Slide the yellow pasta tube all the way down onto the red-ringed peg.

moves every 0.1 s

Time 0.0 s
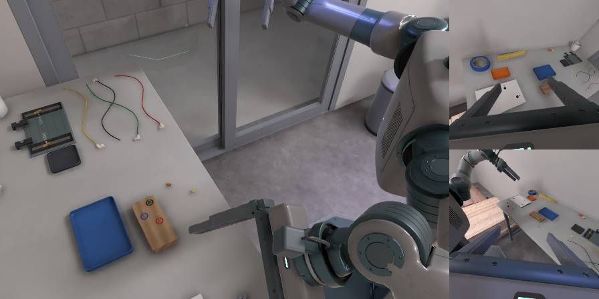C547 R508612455483555418405513528128e566638541 L492626302426566513486466593128e599602235

R501499500 L501499500
R500503495501499504500
R497509486503497509495
R492517474506493518500
R488523464509489527495
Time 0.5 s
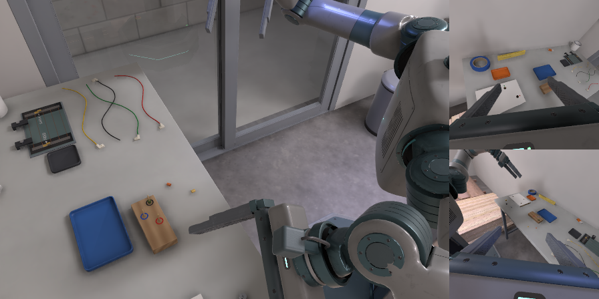C547 R506615450480556420403499524118e564640539 L492626302426566513486466593128e599602235

R486525458512486534500
R486525457515484537494
R486524459517483538500
R486522460519483538495
R487522462520482538500
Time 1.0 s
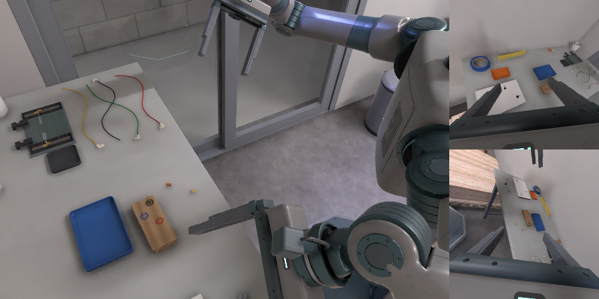C547 R499626432467561428415447494107e556646530 L492626302426566513486466593128e599602235

R487521463522481537495
R488521465523480536500
R488520466525480535495
R489520466526479534500
R489520467528479532494
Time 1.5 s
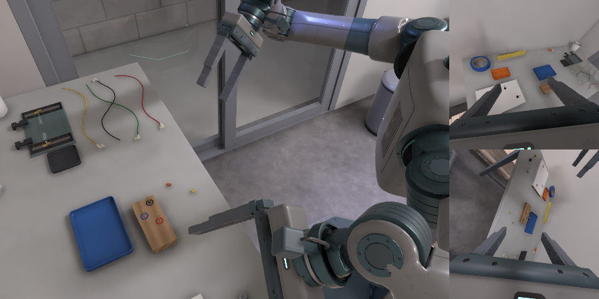C547 R493635417454565439459424450091e547645521 L492626302426566513486466593128e599602235

R489522467529478530500
R489522467530478529495
R489523467531477528500
R489524467531477526495
R489527468532476524500
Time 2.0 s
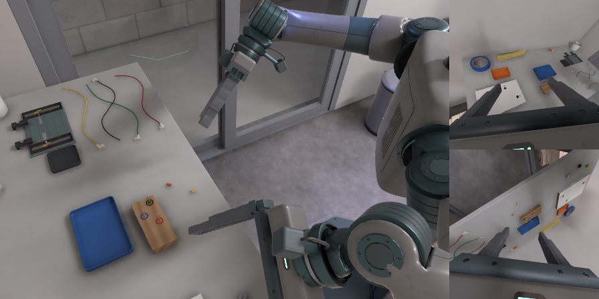C547 R488645402445569452509448415081e538639510 L492626302426566513486466593128e599602235

R489529468532476522494
R490531469531477520500
R491531470529479517495
R493528475524483513500
R495522482517488509500
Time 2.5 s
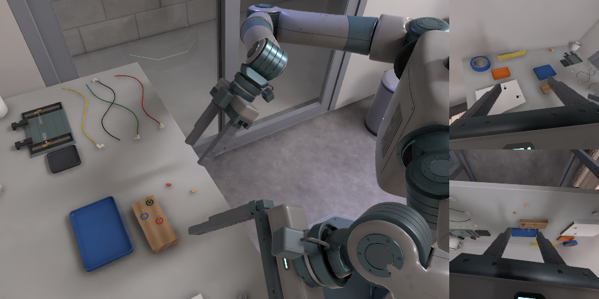C547 R483657391441572464543490410070e530632496 L492626302426566513486466593128e599602235

R498514489510493505500
hold
R501502499
hold
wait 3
R502498501
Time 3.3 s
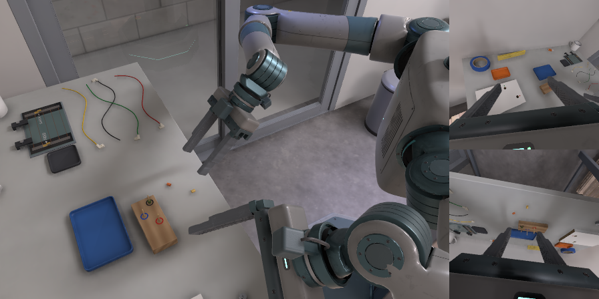C547 R482661388440573467548500412070e528631493 L492626302426566513486466593128e599602235

hold
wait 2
R500509500500499500460
R498520499500498500460
R497534498500497500469
R496541497500497500500e505534503
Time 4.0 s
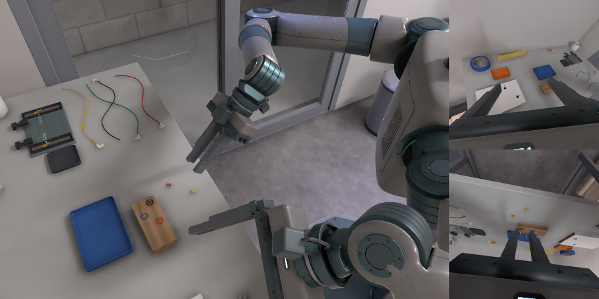C547 R482667387441573466550500413028e529634493 L492626302426566513486466593128e599602235

R497542497500497501500
R498540498
R499531499
R500522500
R500511500
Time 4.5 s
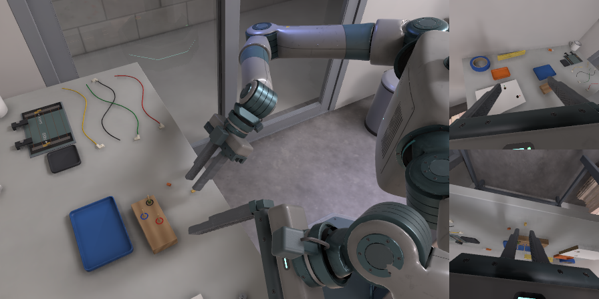C547 R480682386441572464552501415028e531646494 L492626302426566513486466593128e599602235

hold
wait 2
R501499500
R500501500499499500500
R499503499499498500500
R499505499
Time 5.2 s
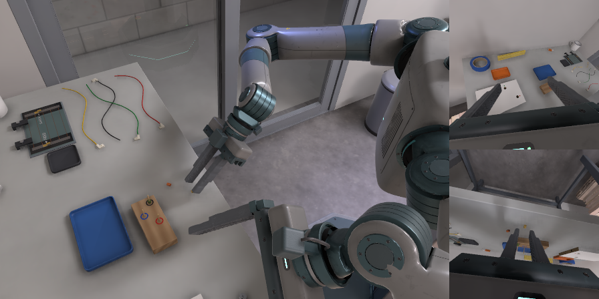C547 R480684386441572464553500415028e532647494 L492626302426566513486466593128e599602235

R499505498500498500496
R499505499500498500500
R499505499500498500494
R500505500
R501505500
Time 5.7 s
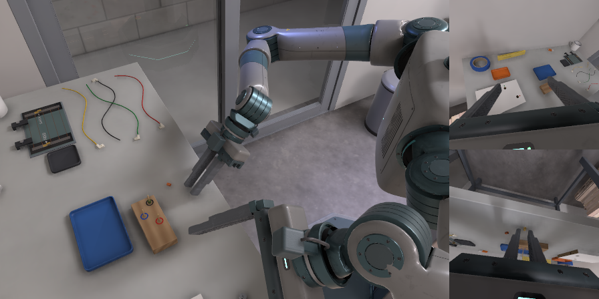C547 R479687385442572462555500417020e532649494 L492626302426566513486466593128e599602235

hold
R501502500
hold
R501499501500500500487
R501499501
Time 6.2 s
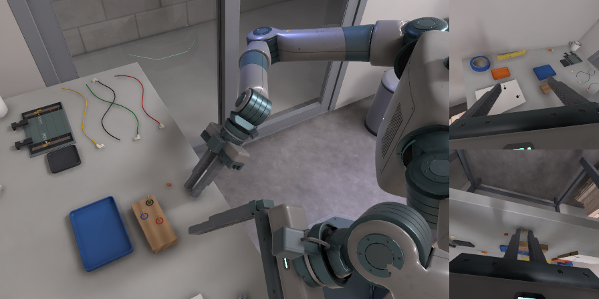C547 R479688385443572462555500417016e532649494 L492626302426566513486466593128e599602235

hold
hold
hold
R501499500500500500497
R501499500500500500505
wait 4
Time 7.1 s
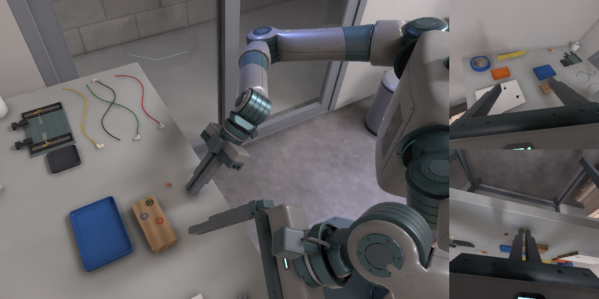C547 R479688385443573462555500417008e532649494 L492626302426566513486466593128e599602235

R501487500499501500500
R500474500497503498500
R497463498488510492500
R495460495479518485500
R492464494472525479500
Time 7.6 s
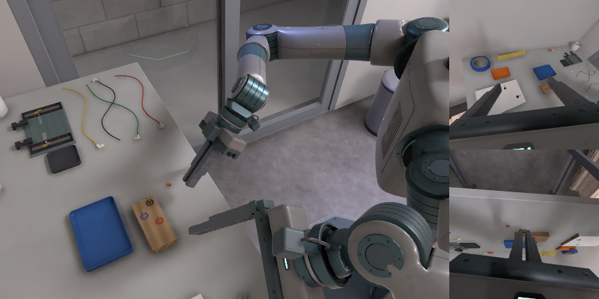C547 R478677384445572458543482412008e531646494 L492626302426566513486466593128e599602235

R491470493470528476500
R491477493470529474500
R491483492470529472500e502526485
R491487492471529471500e502527482
R491489492472529470500e502526481
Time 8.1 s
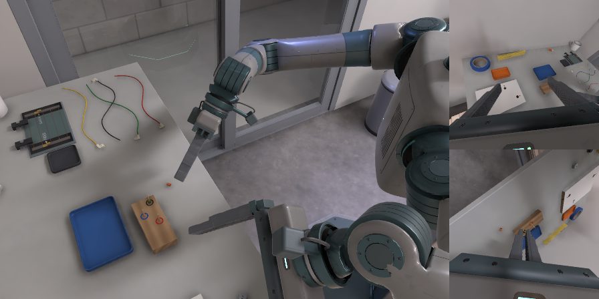C547 R474669381453572449495440420008e532655489 L492626302426566513486466593128e599602235

R491492493474530469500e502523480
R492494493475529468500
R492496493476529467500
R492498493477529466500
R493500494479529465500
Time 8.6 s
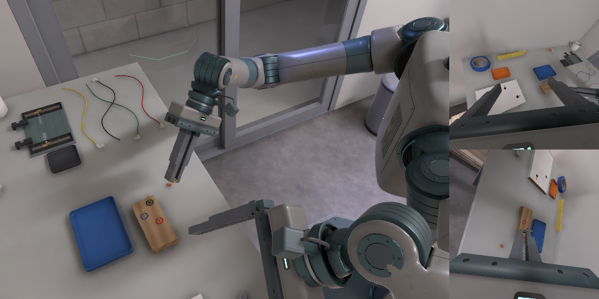C547 R469667378465571439432436465008e532663480 L492626302426566513486466593128e599602235

R493501494480529465500
R494503494482528464500e501514476
R494506494483528463500
R495508495485526464500
R497510496488524467500
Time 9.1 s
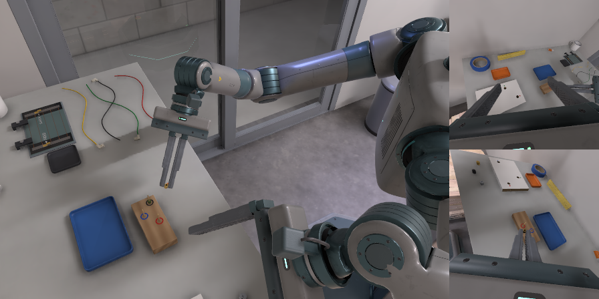C547 R466669375477570433403478511008e532669471 L492626302426566513486466593128e599603235

R499509498491519475500
R501507499494513482500
R501504500497508490500
hold
R501500500500501499500
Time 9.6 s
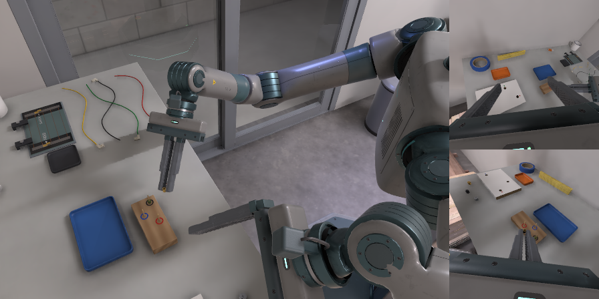C547 R466672374481570431404500527008e533671468 L492626302426566513486466593128e599603235

hold
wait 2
R499498494
R497498487
R495498478
R494500473e496494475
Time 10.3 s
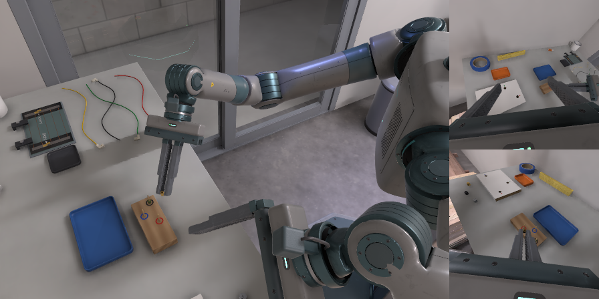C547 R465672371481570431404500527008e532669465 L492626302426566513486466593128e599603235

R495504475
R496508479
R498510488
R500509494
R501506499
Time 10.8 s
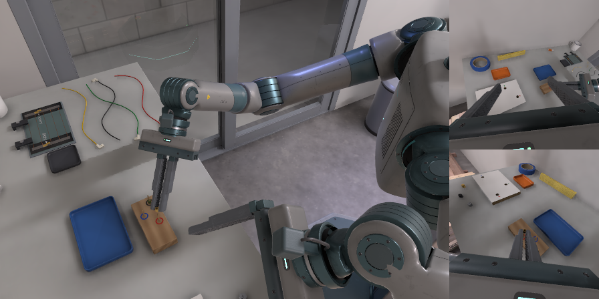C547 R462675363481570431404500527008e532669458 L492626302426566513486466593128e599602235

hold
hold
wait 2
R501500501
R501501501
R501503500
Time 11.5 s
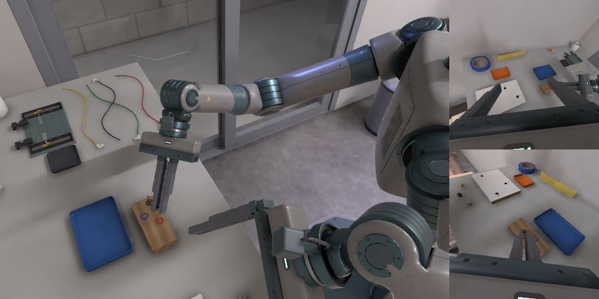C547 R462676363481570431404500527008e532670458 L492626302426566513486466593128e599602235

R501503500
R501503500
R501503501
R501504501
R501505501
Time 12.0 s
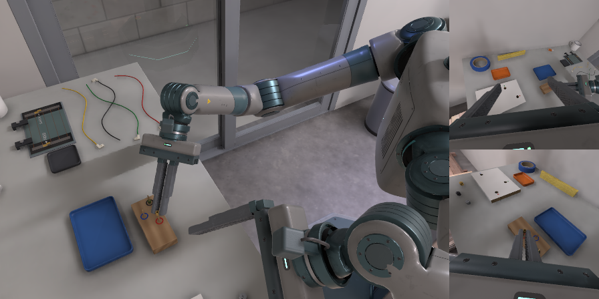C547 R462678363481570431404500527008e532671458 L492626302426566513486466593128e599602235

R501506501
R501506501
R502506501
R502505501
hold
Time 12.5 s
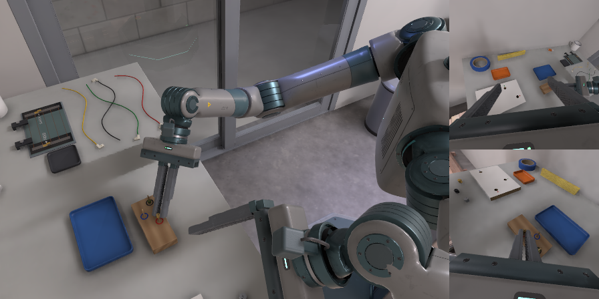C547 R462681363481570431404500527008e533672459 L492626302426566513486466593128e599602235

R501501500
hold
hold
hold
R501498501500500500510
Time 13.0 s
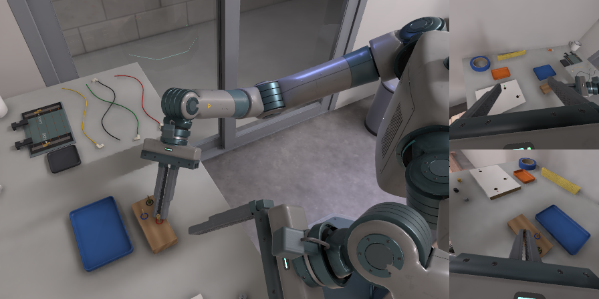C547 R462682362481570431404500527012e533673459 L492626302426566513486466593128e599602235

R501498501500500500509
hold
R502496503
R503493505
R504486511
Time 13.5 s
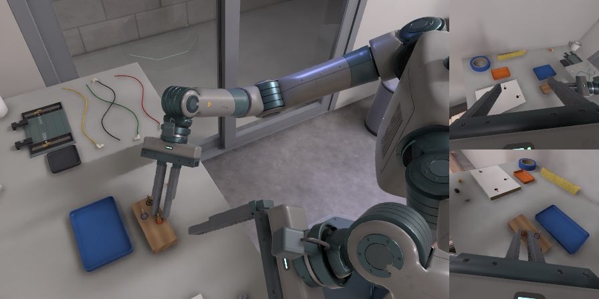C547 R463681363481570431404500527017e533672459 L492626302426566513486466593128e599602235

R505479517500500500514
R507470525e497492515
R509463530500500500540
R510459534500500500540
R510459533500500500540
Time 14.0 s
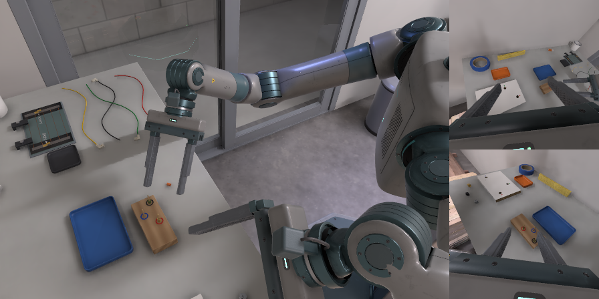C547 R466668374480570431404500527071e532669466 L492626302426566513486466593128e599602235

R509465529500500500540
R508472523500499500540
R505483514500499500525
R503491507
hold
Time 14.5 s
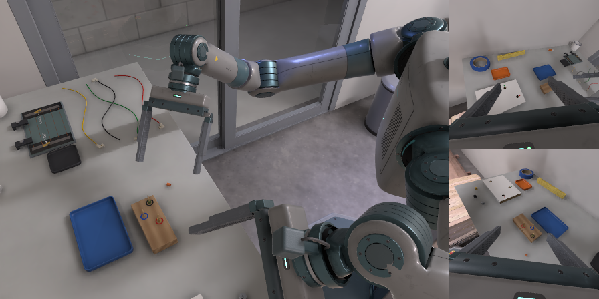C547 R468659381481570431404500527128e531664473 L492626302426566513486466593128e599602235

hold
hold
hold
hold
hold
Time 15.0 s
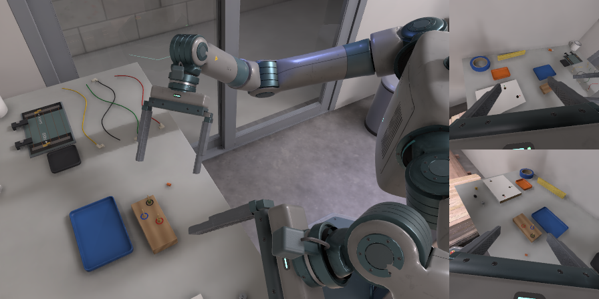C547 R468659382481570431404500527128e531664473 L492626302426566513486466593128e599602235

hold
hold
hold
hold
hold
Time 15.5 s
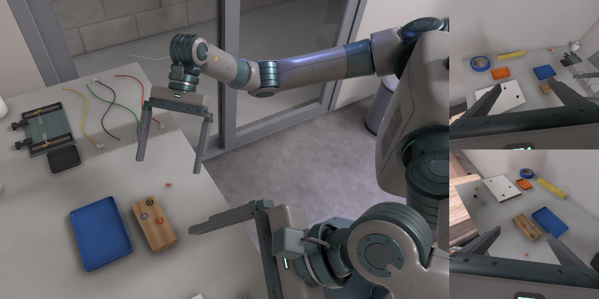C547 R468659382481570431404500527128e531664473 L492626302426566513486466593128e599602235

done
